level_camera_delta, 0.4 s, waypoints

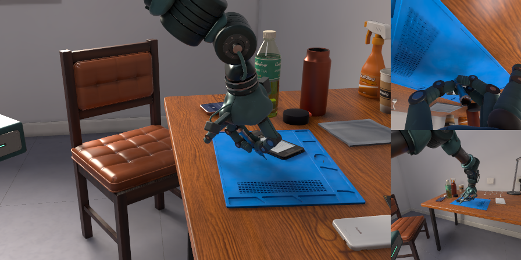R 121 363 814, 23 95 23, -70 0 71, 0, tips 0 -10 128, 35 104 128, 12 9 132, -12 4 127, -35 90 140. Camera 404, 0 37 93, 100 1 0

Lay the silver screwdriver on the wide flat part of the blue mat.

R494514492491500513501t500503498i500500500m502494496r499503503l500502498
